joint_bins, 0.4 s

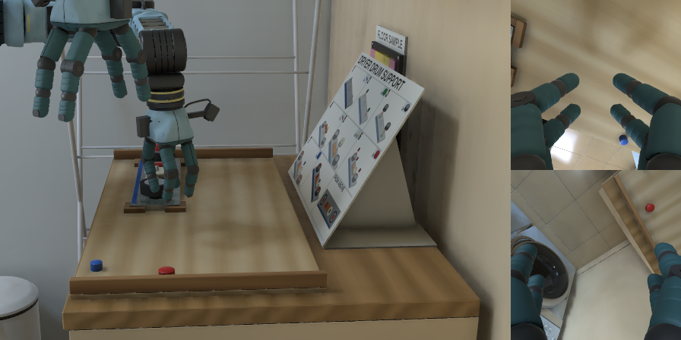R joints 119 -8 -120 32 -47 98 125, 570 -20 305, 0 0 -100, 0 100 0, 112, tips 19 -66 131, 19 66 131, -19 66 131, -19 -66 131. L joints 86 62 -90 109 -96 89 18, 458 274 97, 2 5 -100, 87 -49 -1, 32, tips 19 24 131, 19 -24 131, -19 -25 131, -19 24 131. Torso joints 736. Base. Camera 1146 -657 473, -47 83 -29, 87 50 1

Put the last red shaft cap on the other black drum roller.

128 128 128 128 128 128 128 255 128 128 128 128 128 128 128 128 128 128 128 128 125 58 131 60 127 131 185 74 128 128 128 128 128 128 128 128 128 128 128 128 128 128 128 128
